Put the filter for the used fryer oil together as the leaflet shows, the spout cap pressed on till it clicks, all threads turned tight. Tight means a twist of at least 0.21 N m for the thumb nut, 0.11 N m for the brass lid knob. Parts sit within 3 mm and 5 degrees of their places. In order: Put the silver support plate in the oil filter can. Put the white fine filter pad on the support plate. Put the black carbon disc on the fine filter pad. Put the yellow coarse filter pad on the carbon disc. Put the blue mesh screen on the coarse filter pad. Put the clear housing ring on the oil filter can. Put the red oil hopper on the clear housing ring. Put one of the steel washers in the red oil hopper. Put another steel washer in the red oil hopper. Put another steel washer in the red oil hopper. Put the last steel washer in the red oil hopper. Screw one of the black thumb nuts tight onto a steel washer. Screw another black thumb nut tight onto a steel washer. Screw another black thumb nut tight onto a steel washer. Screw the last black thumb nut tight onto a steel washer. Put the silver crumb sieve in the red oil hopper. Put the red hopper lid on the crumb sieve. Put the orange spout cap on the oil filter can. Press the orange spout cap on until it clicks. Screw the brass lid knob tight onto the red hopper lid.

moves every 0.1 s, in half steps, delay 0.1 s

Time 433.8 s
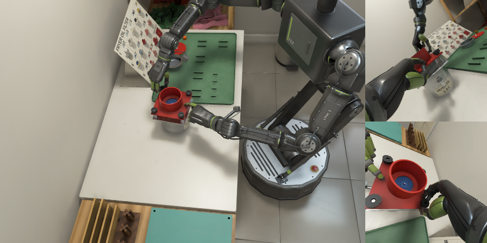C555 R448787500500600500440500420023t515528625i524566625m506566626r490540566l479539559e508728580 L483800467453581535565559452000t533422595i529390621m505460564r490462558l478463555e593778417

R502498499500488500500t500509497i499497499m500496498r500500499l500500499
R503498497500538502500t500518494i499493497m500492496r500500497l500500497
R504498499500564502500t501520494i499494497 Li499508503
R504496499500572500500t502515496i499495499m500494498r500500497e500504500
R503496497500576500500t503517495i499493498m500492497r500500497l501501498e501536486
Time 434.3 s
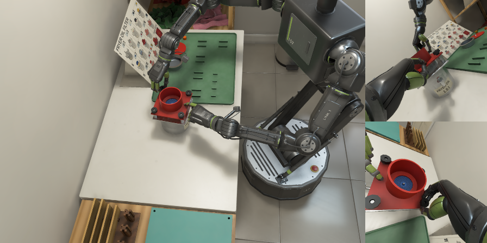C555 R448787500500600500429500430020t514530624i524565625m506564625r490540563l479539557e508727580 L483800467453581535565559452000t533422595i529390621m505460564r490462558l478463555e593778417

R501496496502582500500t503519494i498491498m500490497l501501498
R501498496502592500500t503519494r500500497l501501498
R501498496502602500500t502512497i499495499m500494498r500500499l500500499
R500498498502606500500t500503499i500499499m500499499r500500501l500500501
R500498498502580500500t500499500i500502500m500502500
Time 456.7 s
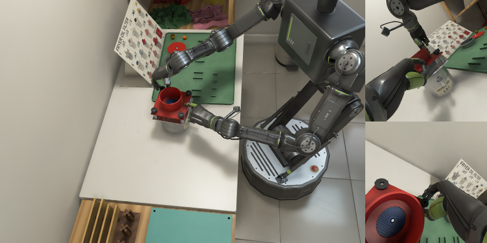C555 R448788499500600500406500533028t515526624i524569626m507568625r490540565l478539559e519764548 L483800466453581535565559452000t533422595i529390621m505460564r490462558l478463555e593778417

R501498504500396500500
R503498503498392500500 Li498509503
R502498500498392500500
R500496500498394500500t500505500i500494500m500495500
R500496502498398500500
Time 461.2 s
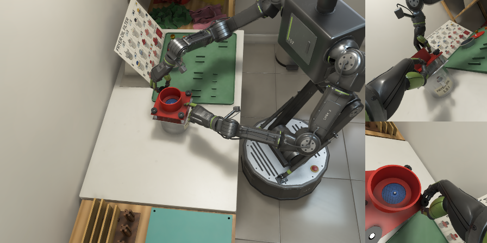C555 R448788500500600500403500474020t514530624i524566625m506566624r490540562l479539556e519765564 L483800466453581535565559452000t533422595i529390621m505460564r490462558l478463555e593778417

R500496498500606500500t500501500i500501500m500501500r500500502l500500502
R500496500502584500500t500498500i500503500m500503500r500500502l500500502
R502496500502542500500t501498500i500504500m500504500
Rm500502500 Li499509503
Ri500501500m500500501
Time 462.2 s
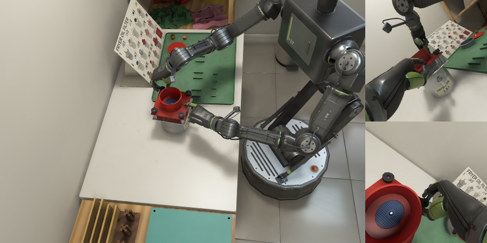C555 R448788499500600500400500509027t514527624i524570625m506568625r491540563l479539557e519765552 L483800466453581535565559452000t533422595i529390621m505460564r490462558l478463555e592778417

R501498502500394500500
R501496502498392500500t500499500r500500501l500500501
R500496502498396500500t501504500i500495500m500497501r499500502l500500502 Li499508503
R500496502498398500500
R500494500498436500500i500498500m500496500
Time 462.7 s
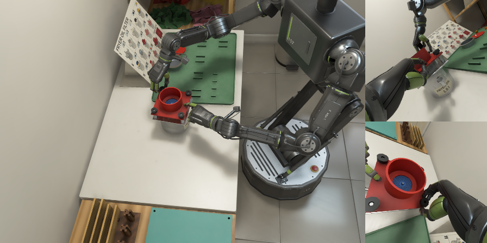C555 R448788500500600501437501422025t514527624i524568626m506567625r490540565l479539559e517762567 L483800466453581535565559452000t533422595i529390621m505460564r490462558l478463555e593778417

R502496499498516500500t500503501i499501500m500499500
R504498499500578500500t500506499i499495499m500497499r500500499l500500499
R504498499500600502500t502515495i498490497m500493497r500500497l500500497
R503498497500604502500t503520493i498486497m499489496l501500497
R503498497500606502500t503517494i498488497m499490496r500500497 Li500508503
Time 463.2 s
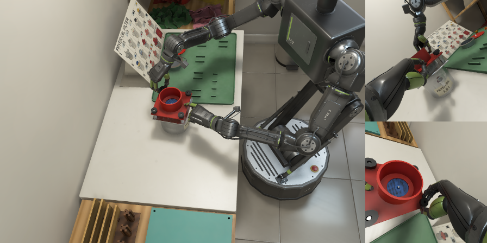C555 R448788500500600500412500452020t514531624i524566625m506565625r490540564l478539558e518763567 L483800466453581535565559452000t533422595i528390622m505460564r490462558l478463555e593778417

R503496497500608500500t502510497i499494498m500495498r500500499
R501496496500606500500t501502500i500500499m501500500r500500501l500500501 Li500508502
R500496498502574500500t500499500i500503500m501503500r500500502
R502496499502492500500t501498500i500505500m500505500
R502498500500422498500t501498500l500500501e498502563
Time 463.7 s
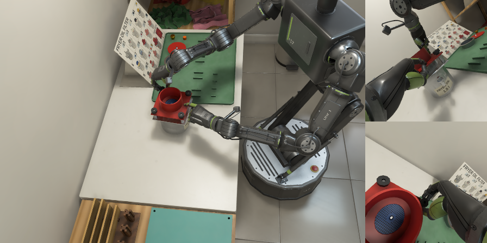C555 R448788499500600500404500528023t512528624i524567625m507566625r490540564l479539558e519765550 L483801466453581535565559452000t533422595i529390621m505460564r490462558l478463555e593778417

R501498504500396498500i500501500
R503498505500394500500
R501496502500394500500
R500498500498394500500t501505500i500495500m500496500r500500502l501500501
R500496500498396500500
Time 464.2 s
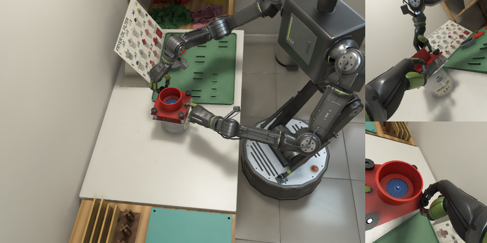C555 R448788500500600501421501439027t514527624i524569625m506569625r490540565l478539558e518763566 L483800466453581535565559452000t533422595i529390621m505460564r490462558l478463555e593778417

R500496500498422500500i500495500m500496500
R502496500498498500500t501505499i500497499m500498499r500501500
R504496499498568500500t501514495i499492497m500495497r500500497l500500498
R506498499500598500500t503522492i498489496m499491496
R505498497500604502500t503519493m499491497r500500497l501500497 Li499508503
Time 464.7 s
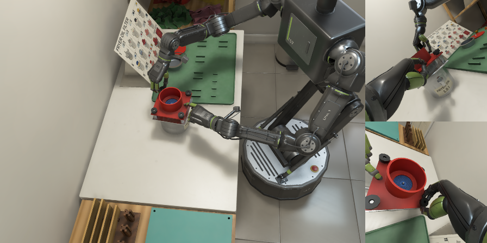C555 R448788500500600500426501432020t513531624i524567625m506566624r490540565l479539558e517761568 L483800466453581535565559452000t533422595i529390621m505460564r490462558l478463555e593778417

R501496496500608502500t504520494i498488497m499490497r500500497l501501497
R501496496500608500500t503514496i499491498m500493498r500500498l501500499
R501496496502606500500t501505499i500498500m500499500r500500501l500500501
R500496498502586500500t500499500i500502500m500502500
R500496498502510500500t500499500i500503500m500503500
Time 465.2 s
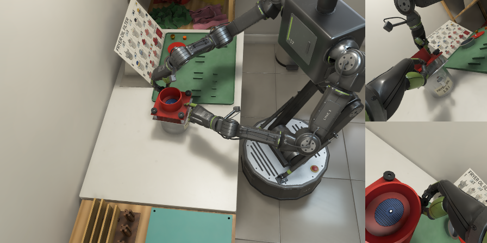C555 R448788500500600499403500523021t513530624i524567625m506566625r490540563l479539556e519765554 L483800466453581535565559452000t533422595i529390621m505460564r490462558l478463555e593778417

R500496500502434500500l500500501 Li499509503
R503498505500400500500
R503498505500394500500i500499500m500499500e495488577
R501498502500394500500t500501499
R500496500498394500500t502503500i500495500m501496500r500500502l500500502
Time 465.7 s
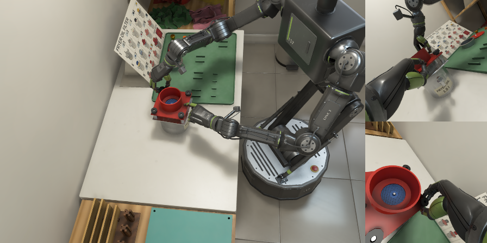C555 R448788500500600501409500459024t513529624i524569625m506568625r490540564l479539558e518764564 L483800467453581535565559452000t533422595i528390622m505460564r490462558l478463555e593778417

R500496500499396498500t502500501i500499500m501501501
R500496500498412500500t502510498i499495499m500496499r500501501l500500501
R502498499498482501500t502521493i498490497m500491496r500500497l501500497e501506486 Li500509502
R504498499500558500500t501524491i498488496m499489495
R504496499500596500500t501518493i499491497m500492496r500500497e524538487
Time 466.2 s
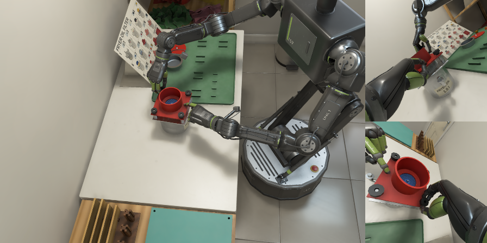C555 R448788500500600500449500414020t515531624i524567625m506566625r490540565l479539559e516759567 L483800466453581535565559452000t533422595i529390622m505460564r490462558l478463555e593778417

R503496497500604502500t503520493i499488497m500489496r500500497l501501498
R502496499500606502500l501501498 Li499509503
R500496498501608502500t502517495i498491498m500491498l500500498
R500496498502608500500t501507498i499497499m500497499r500500501l500499500
R500498498502602500500t500500499i499502500m499501500l500499502
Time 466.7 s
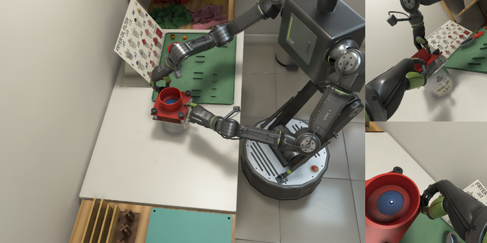C555 R448788500500600500400500502019t513531624i524566625m507565625r490540560l479540554e520766558 L483800466453581535565559452000t533422595i529390621m505460564r490462558l478463555e592778417

R500496500502566500500t500498500i500504500m499503500
Ri500503500l500500501
R501498502500504502500t501500500
Ri500498500m500499500
Ri500498500
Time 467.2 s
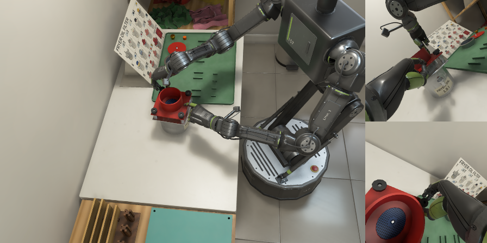C555 R448788500499600500409500540026t513528624i524569625m506568625r490540562l479539556e520765545 L483800466453581535565559452000t533422595i529390621m505460564r490462558l478463555e592778417

R502498500500494498500t501502499
R500498500500460498500
R500498500500420500500
R501498502500398500500e499504586
R503498505500392500500
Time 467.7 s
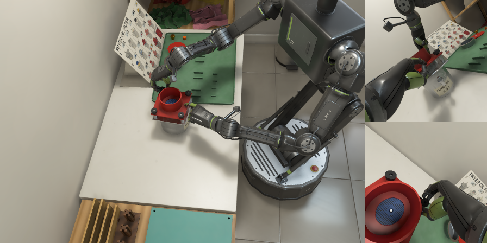C555 R448788499500600500400500502024t515529623i524568625m506567625r490540562l479539556e520766552 L483800466453581535565559452000t533422595i529390621m505460564r490462558l478463555e592778417

R501496504498394500500t499502500m500500499
R501498502498394500500t500497501i499500500m501496500r500500504l500500504
R500496500498396500500t501501500i499498500m501499500l500500503 Li500509503
R500496500498404500500t502512497i499492498m500493498r500501501l500501501
R504496499498466501500t503524492i498486496m500489495r500500497l501500497
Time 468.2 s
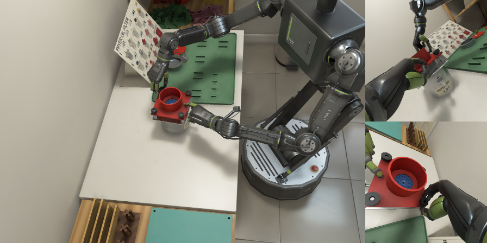C555 R448788500500600501443501418023t515529624i524569626m506566625r491540565l479539559e517761567 L483800466453581535565559452000t533422595i529390621m505460564r490462558l478463555e592778417

R507496497498546501500t502525491i498484496m499488495l501501497
R507496497498590500500t503525491i498484496r500500497
R505496497500604500500t504523491i498485496r500500497l500500498 Li499509503
R503496495500606502500t505522492i498486496m500489496l500500498
R501496496500608502500t504518494i498488497m500491497
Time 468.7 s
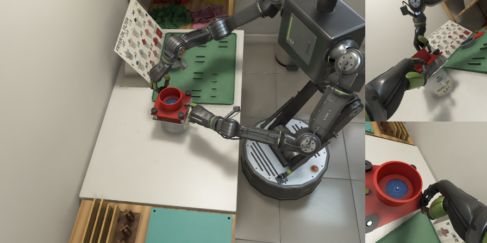C555 R448788500501600500409501459019t513532623i524567626m505564624r491540561l479540555e518764566 L483800466453581535565559452000t533422595i529390621m505460564r490462558l478463555e593778417

R501496496500608500500t502509498i499495499m500496499
R499498496502606500500t500500499i500501500m500501500r500500501l500500501
R500496498501544502500t500498500i500503500m500503500
R502496500501460502500i500504500m500503500 Li499509503
R501498504500410500500t501499500
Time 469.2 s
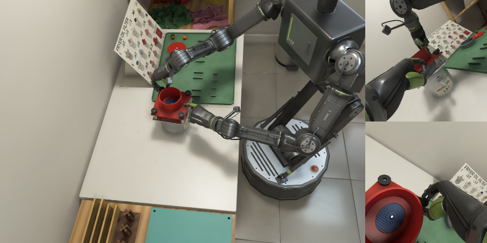C555 R448788499500600500403500523023t513529624i524569626m505566625r491540561l479540555e519765549 L483800466453581535565559452000t533422595i529390621m505460564r490462558l478463555e592778417

R501498504500396500500i500501500
R501496502500396500500
R502498500500396500500t500498500i500499500r500500502l500500502
R500496500498398500500t501498500
R500496502498398500500
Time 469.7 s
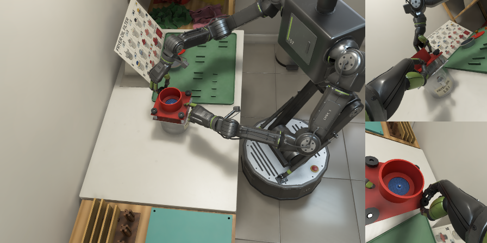C555 R448789500500600501426501433026t513528623i524570626m505568625r491540562l479540556e518763566 L483800466453581535565559452000t533422595i529390622m505460564r490462558l478463555e593778417

R502496500498426500500r500500501
R502496499498468500500
R504496499498492500500
Li499508502
hold
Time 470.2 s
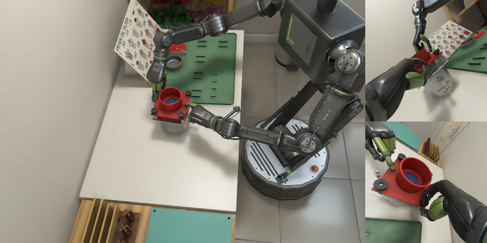C555 R448788500500600500461500408027t514527623i524570626m505568625r491540563l478540557e515758566 L483800466453581535565559452000t533422595i529390622m505460564r490462558l478463555e593778417

Rm501500500
hold
R502498499
R501498494t501498501i500498500m501500500r499500503l500499503
Rt501502501i500494500 Li500508503
R503498497500498500500i500494500
Rt500504500i500493499
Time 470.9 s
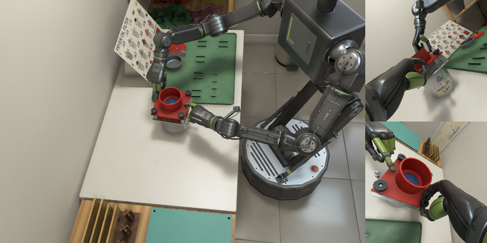C555 R448788499500600500461500408027t515526624i524568626m507568625r490540565l478539559e515758565 L483800466453581535565559452000t533422595i529390621m505460564r490462558l478463555e593778417

Rt500505500i500498499m499500500
R502498500500510500500t500506499i499496499m499497500l501500499
R502498500501524502500t501513496i498493498m499494498r500500497l501500497
R502496500501532502500t502516495i498491498m500493498
R502496500500538500500i498490497r500500497
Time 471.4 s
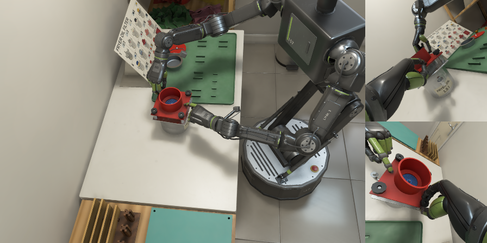C555 R448788499500600500454500411021t514529624i524564626m506567625r490540565l479539559e515759566 L483800466453581535565559452000t533422595i529390621m505460564r490462558l478463555e593778417

R500496498500540500500t503516495i498489497m500493498r500500497l501501497
R500498498500538500500
R502496499500532500500m500494498r500500497
R502496500500522500500t503515495i499491497m500495498r500501497l500500498
R502496500500512500500l500500498
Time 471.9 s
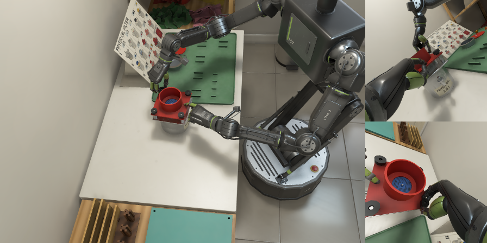C555 R448788499500600500427500432020t514530624i524564626m506566625r490540561l479540555e517762567 L483800466453581535565559452000t533422595i529390621m505460564r490462558l478463555e593778417

Rt503514496r500501497l500500498
Rl500501498
Rr500501498 Li499509503
hold
hold
Rr500502499l500501499 Li499509502
L504506499
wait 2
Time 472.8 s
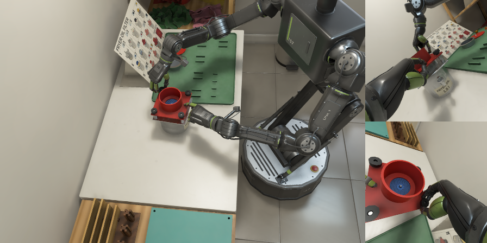C555 R448788499500600500423500436020t515530624i524563625m506566625r490543556l478542551e518763567 L483800466453581535565559452000t533422595i529390621m505460564r490462558l478463555e593778417

R502494499502524500500 Li499510503
R502496499502550500500
R502496499500566502500
R502496499500572502500
R502496499500572500500
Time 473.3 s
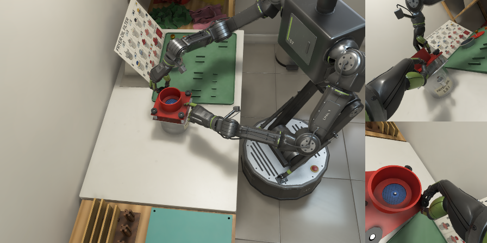C555 R448788499500600500405500469020t515530624i525563625m506566625r490543556l478542551e519765564 L483800467453581535565559452000t533422595i529390621m505460564r490462558l478463555e592778417

R502496499500568500500
R502496499502552500500 Li499510504
R502494500502534500500
R502496500500518500500
hold
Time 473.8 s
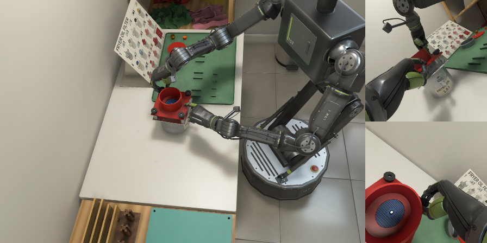C555 R448788499500600500401500517020t514530624i525563625m506566625r490543556l478542551e519765552 L483800466453581535565559452000t533422595i529391622m505460564r490462558l478463555e592778417

Rt504515495 Li499509503
Rt505518494i498490497m500493497
R502496500500502500500t505521493i497488496m500492497
R502494500500514500500 Li499508502
R502494500500526500500
R500496500500528500500
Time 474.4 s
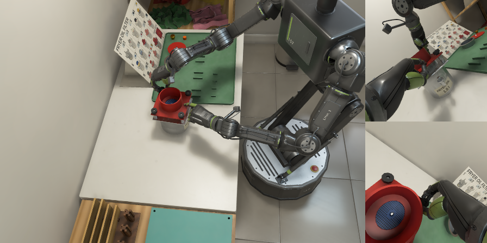C555 R448788499500600500402500522019t515530624i524564625m506566625r490543556l478542551e519765550 L483800466453581535565559452000t533422595i529390622m505460564r490462558l478463555e593778417

R500496500502526500500
R502496500502518500500
R502496500500510500500 Li500509503
hold
hold
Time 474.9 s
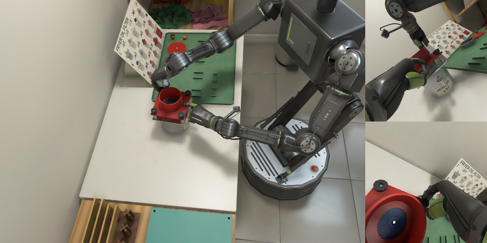C555 R448788499500600500409500541019t514530624i524563625m506566625r490543556l478542551e519764545 L483800466453581535565559452000t533422595i528390621m505460564r490462558l478463555e592778417

hold
Rt503511497i499494498m500496498
R502496500500496500500t500499500i500499500m500499500
R502496500500492500500t500498500i500502500m500502500
R502496500500482500500t500497500i500504500m500504500e495498519
R504496501500450500500
R504498501500418500500m500502500
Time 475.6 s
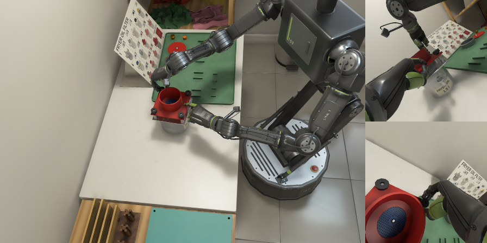C555 R448788499500600500406500534024t514527624i524566625m506568625r490543556l478542551e519764547 L483800466453581535565559452000t533422595i529390621m505460564r490462558l478463555e592778417

R503500503500402500500t501498500i500502500m500499500r500499502l500499501 Li499510503
R503498503498398500500r500498506l501498505
R504498501498398500500
R501498502498400500500r500499503l500499503
R500496502498398500500r500500502l500500502
